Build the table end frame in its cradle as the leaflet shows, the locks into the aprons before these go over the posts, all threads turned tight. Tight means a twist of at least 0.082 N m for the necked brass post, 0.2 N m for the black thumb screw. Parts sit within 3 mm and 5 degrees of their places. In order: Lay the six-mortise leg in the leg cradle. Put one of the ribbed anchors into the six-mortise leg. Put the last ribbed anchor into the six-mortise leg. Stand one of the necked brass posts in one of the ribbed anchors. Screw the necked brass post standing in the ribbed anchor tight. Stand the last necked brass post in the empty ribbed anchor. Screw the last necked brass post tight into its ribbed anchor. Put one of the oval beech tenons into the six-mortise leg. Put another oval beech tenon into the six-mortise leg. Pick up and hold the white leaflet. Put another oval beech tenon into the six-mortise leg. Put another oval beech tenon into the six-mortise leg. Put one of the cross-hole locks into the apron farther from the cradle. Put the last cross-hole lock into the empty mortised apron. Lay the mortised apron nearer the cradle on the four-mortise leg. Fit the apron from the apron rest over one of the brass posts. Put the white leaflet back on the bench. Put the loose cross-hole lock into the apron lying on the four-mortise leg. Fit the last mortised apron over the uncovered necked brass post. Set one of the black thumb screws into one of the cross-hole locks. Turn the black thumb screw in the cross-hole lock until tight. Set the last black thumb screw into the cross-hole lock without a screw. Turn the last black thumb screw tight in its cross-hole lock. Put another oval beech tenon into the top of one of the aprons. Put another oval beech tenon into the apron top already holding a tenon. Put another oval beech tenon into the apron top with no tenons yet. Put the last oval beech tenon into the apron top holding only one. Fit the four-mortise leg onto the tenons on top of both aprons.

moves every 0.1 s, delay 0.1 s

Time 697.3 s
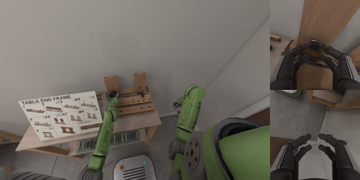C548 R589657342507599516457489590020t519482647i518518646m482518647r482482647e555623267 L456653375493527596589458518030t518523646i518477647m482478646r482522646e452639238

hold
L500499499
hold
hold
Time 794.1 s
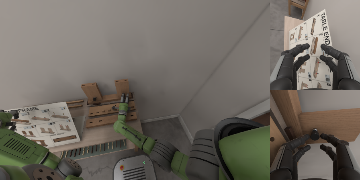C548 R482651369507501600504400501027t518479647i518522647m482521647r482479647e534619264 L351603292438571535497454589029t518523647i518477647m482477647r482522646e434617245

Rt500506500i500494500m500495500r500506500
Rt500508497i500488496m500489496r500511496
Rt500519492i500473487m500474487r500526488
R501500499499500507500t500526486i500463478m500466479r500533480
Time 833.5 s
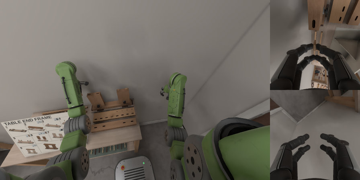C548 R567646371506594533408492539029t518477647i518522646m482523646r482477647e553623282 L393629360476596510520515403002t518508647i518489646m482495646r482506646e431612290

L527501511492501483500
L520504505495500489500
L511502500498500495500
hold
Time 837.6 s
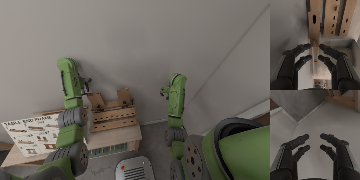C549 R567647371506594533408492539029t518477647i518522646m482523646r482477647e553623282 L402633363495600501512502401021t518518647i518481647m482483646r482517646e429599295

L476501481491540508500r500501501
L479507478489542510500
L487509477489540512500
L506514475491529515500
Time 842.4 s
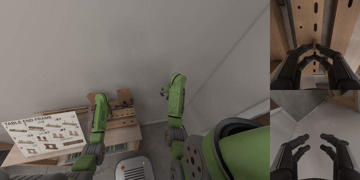C548 R567647371506594533408492539029t518477647i518522646m482523646r482477647e553623282 L444683340497600500518500402002t518507647i518489647m482494646r482505646e450636265

L485451513503514506500
L482443515507500509500
L482439514511485511500
L483437513515476512500
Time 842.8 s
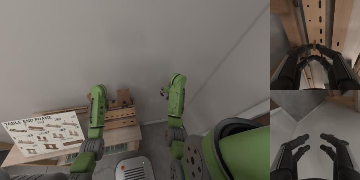C549 R567647371506594533408492539029t518477647i518522646m482523646r482477647e553623282 L437663346487599508509509401002t518507647i518489647m482494645r482505646e450630269

L482438512514483514500
L480440514508500516500
L477448517497519516500
L476459521487533514500
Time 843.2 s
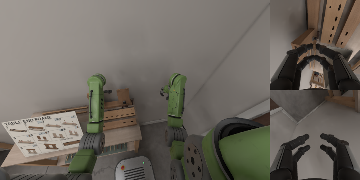C548 R567647371506594533408492539029t518477647i518522646m482523646r482477647e553623282 L429637353466592520518527405002t518507647i518489647m482494645r482505646e451623274

L476473525482533505500
L478485527482522492500
L483493524487503482500
L490498518493481478500
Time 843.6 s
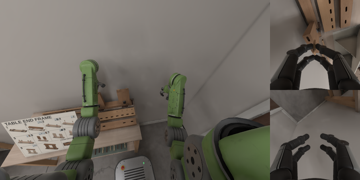C548 R567647371506594533408492539029t518477647i518522646m482523646r482477647e553623282 L420628363473596509481504402002t518507647i518489647m482494645r482505646e446606287

L497503511497471480500
L500506505499473486500
L502507500500482492500
hold
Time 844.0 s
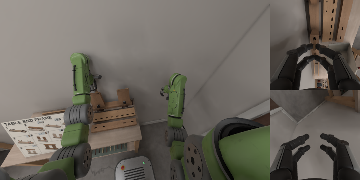C549 R568647370506594533408492539029t518477647i518522646m482523646r482477647e554623281 L419630367495600499515500401002t518507647i518489647m482494645r482505646e438595297

hold
L501500499501500500500
hold
hold
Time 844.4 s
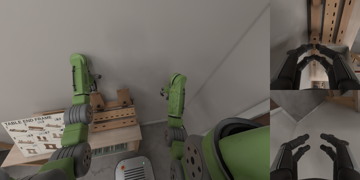C548 R567647371506594533408492539029t518477647i518522646m482523646r482477647e553623282 L419630367496600500519500402002t518507647i518489647m482494645r482505646e437596297

hold
L500502497501500500500
L500504497503500500500
Re500501502 L500506497e501506497
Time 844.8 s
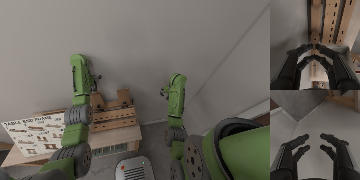C549 R567647371506594533408492539029t518477647i518522646m482523646r482477647e553623281 L420631367496600500519501402002t518507647i518489647m482494645r482505646e438597297

L500505498
L500505499
L500506499
Re500501501 L500505499e500501500
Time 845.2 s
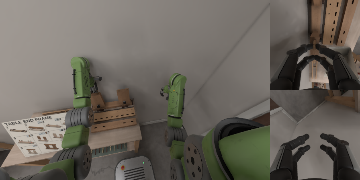C548 R567647371506594533408492539029t518477647i518522646m482523646r482477647e553624282 L419634367496600502519503402002t518507647i518489647m482494645r482505646e438599295

L500506498e501501500
hold
L500501498
hold
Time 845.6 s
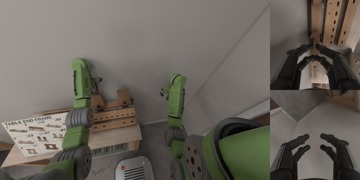C549 R567647371506594533408492539029t518477647i518522646m482523646r482477647e553624282 L420636367496600502519503402002t518507647i518489647m482494645r482505646e438600295

hold
R488497496499494498500t500495500i500506500m500506500r500494500 L500503499t500493497i500511496m500509496r500491496
R475496492498486496500t500489500i500512500m500511500r500488500 L500507499t500499500i500501500m500501500r500499500
R459501489497478494500t500484500i500516500m500516500r500484500 L500507498t500501500i500499500m500499500r500501500
R448509487496473493500t500486500i500515500m500515500r500485500 L499503498t500501500i500499500m500498500r500501500
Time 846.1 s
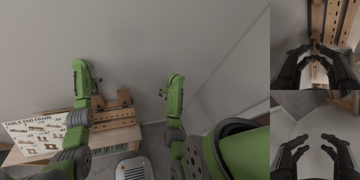C549 R563647369505594533405495530039t518472647i518527647m482527647r482473647e552624281 L419638367496600502519503402004t518508647i518488647m482494646r482505646e438601295

R442514485496470493500 L499501498t500502499i500498499m500498499r500502499
R441516484496469494500 L500499499t500503499i500498499m500498499r500502499
R442516483496470495500 L501496498t500508499i500493499m500493500r500508500
R443515483496472496500 L501492499t500506500i500495500m500493501r500508501
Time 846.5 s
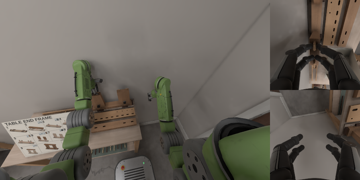C548 R540652364503596529401506490066t518459647i518541647m482541647r482459647e546625276 L420639367496600502519503402008t518510647i518486647m482491645r482507645e438602295

R443515481495473497500 L500488498i500498500m500494501r500507501
R443515480495473498500 L499485498501501502500i500501500
R444515477496474498500 L493485494505505510500i500502500
R446515475496475499500 L487486490510508519500r500501500
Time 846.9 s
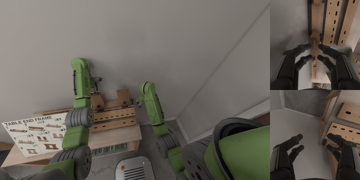C549 R516658356498597523413510452067t518459647i518542647m482542647r482458647e541626273 L419635367495600503519503402018t518516647i518482646m482485646r482515646e438600295

R447514472496474499500 L481483482516508522500
R447514471496473499500 L476477475520505519500
R447515469497472498500 L472468469521499506500
R448516469499470497500 L469462466521493495500
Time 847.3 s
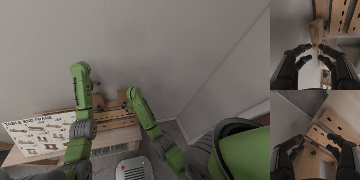C549 R494665345494599516437509423067t518459647i518542647m482542647r482458647e536626272 L411628361471593524505527404017t518516647i518483646m482484646r482516646e442611282

R448516468501468496500 L469461463519492494500
R448516468502466495500 L472463460517493499500
R451516469505465494500 L477464458516494505500
R455516471507467493500 L483467459515495508500
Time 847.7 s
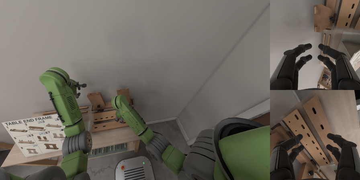C548 R473672332495599513478512403067t518459647i518542647m482542647r482458647e530627271 L400612347471584547515552416017t518516647i518483646m482484646r482516646e438617270

R467516478506475495500 L489474467513496505500
R479514486504484497500 L493481478510497499500
R491509494502492500500 L496490490506498497500
Re500494499 Le507488483
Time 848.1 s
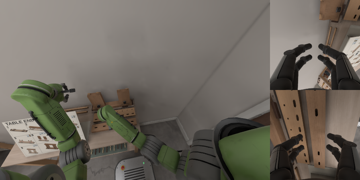C548 R458678323497598520515520403067t518459647i518542647m482542647r482458647e524627270 L394601335464571560516568428017t518516647i518483646m482484646r482516646e437621262

hold
hold
hold
hold
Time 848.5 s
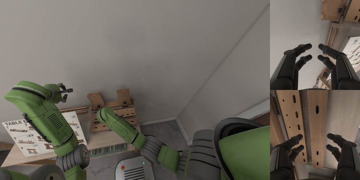C548 R457679323496598520518521404067t518459647i518542647m482542647r482458647e524627269 L393600334464571561517569430017t518516647i518483646m482484646r482516646e439618257

hold
R501500500
R502500500 L501500500
hold
